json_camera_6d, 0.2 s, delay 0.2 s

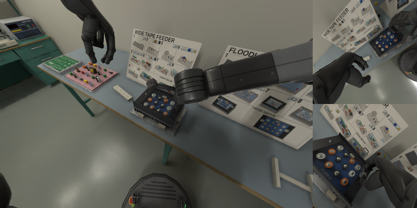R 94 6 462, 1 64 77, 26 -74 62, 19, tips 15 31 124, 24 65 125, 6 66 125, -9 40 61, -21 40 55. L -171 -137 315, -25 84 48, -46 34 -82, 23, tips 15 -28 124, 23 -66 125, 7 -66 126, -10 -41 66, -21 -40 59. Base. Head 4 42. Camera 455, -1 -64 -77
{"right": {"position": [0.094, 0.006, 0.462], "rotation": [-0.966, -0.194, 0.169, 0.258, -0.743, 0.618], "gripper": 0.019, "thumb": [0.015, 0.031, 0.124], "index": [0.024, 0.065, 0.125], "middle": [0.006, 0.066, 0.125], "ring": [-0.009, 0.040, 0.061], "little": [-0.021, 0.040, 0.055]}, "left": {"position": [-0.171, -0.137, 0.315], "rotation": [0.854, 0.423, -0.301, -0.457, 0.337, -0.823], "gripper": 0.023, "thumb": [0.015, -0.028, 0.124], "index": [0.023, -0.066, 0.125], "middle": [0.007, -0.066, 0.126], "ring": [-0.010, -0.041, 0.066], "little": [-0.021, -0.040, 0.059]}, "base": [0.000, 0.000, 0.000], "head": [0.071, 0.732]}

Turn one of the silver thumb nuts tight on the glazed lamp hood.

{"right": {"position": [0.093, 0.005, 0.463], "rotation": [-0.412, -0.694, 0.590, 0.911, -0.322, 0.258], "gripper": 0.004, "thumb": [0.016, 0.040, 0.122], "index": [0.023, 0.060, 0.124], "middle": [0.006, 0.059, 0.124], "ring": [-0.009, 0.041, 0.058], "little": [-0.021, 0.041, 0.053]}, "left": {"position": [-0.171, -0.136, 0.315], "rotation": [0.855, 0.423, -0.301, -0.457, 0.338, -0.823], "gripper": 0.023, "thumb": [0.015, -0.028, 0.124], "index": [0.023, -0.066, 0.125], "middle": [0.007, -0.065, 0.125], "ring": [-0.010, -0.041, 0.066], "little": [-0.021, -0.040, 0.059]}, "base": [0.000, 0.000, 0.000], "head": [0.072, 0.731]}
